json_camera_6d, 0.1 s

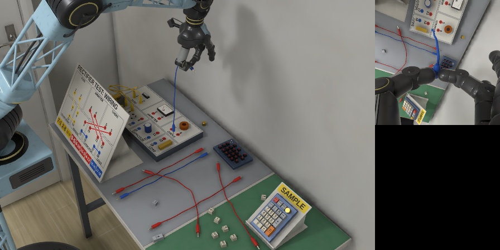R 10 -213 1700, -8 70 71, 59 -54 60, 3, tips 0 -16 158, 30 94 176, 0 11 162, -30 94 176. Base. Camera 1358, 1 -76 -65
{"arm": {"position": [0.010, -0.213, 1.700], "rotation": [-0.806, -0.460, 0.372, 0.587, -0.542, 0.602], "gripper": 0.003, "thumb": [0.000, -0.016, 0.158], "index": [0.030, 0.094, 0.176], "middle": [0.000, 0.011, 0.162], "ring": [-0.030, 0.094, 0.176]}, "base": [0.000, 0.000, 0.000]}

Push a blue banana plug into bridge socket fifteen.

{"arm": {"position": [0.010, -0.213, 1.700], "rotation": [-0.806, -0.460, 0.372, 0.587, -0.542, 0.602], "gripper": 0.000, "thumb": [0.000, -0.006, 0.151], "index": [0.030, 0.094, 0.176], "middle": [0.000, -0.003, 0.153], "ring": [-0.030, 0.093, 0.177]}, "base": [0.000, 0.000, 0.000]}
